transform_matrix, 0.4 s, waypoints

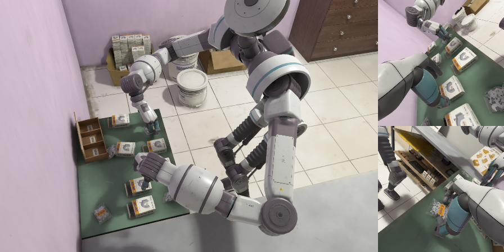R 542 -94 812, -1 -1 -100, -25 97 0, 31, tips 23 23 136, 24 93 137, 9 55 93. L 651 220 883, 25 -1 -97, 2 100 0, 75, tips 21 -10 154, 30 -105 155, 6 -106 155. Base. Camera 727 979 2036, -23 -63 -74, -95 31 3
right matrix: -0.968 -0.250 -0.013 0.542 -0.250 0.968 -0.006 -0.094 0.013 -0.002 -1.000 0.812; gripper: 0.031; thumb: 0.023 0.023 0.136; index: 0.024 0.093 0.137; middle: 0.009 0.055 0.093
left matrix: -0.969 0.015 0.247 0.651 0.014 1.000 -0.008 0.220 -0.247 -0.004 -0.969 0.883; gripper: 0.075; thumb: 0.021 -0.010 0.154; index: 0.030 -0.105 0.155; middle: 0.006 -0.106 0.155
base: 0.000 0.000 0.000

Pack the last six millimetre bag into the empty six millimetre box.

right matrix: -0.968 -0.251 -0.012 0.542 -0.251 0.968 -0.005 -0.094 0.013 -0.002 -1.000 0.802; gripper: 0.029; thumb: 0.024 0.025 0.136; index: 0.024 0.092 0.138
left thumb: 0.022 -0.010 0.153; middle: 0.006 -0.105 0.155
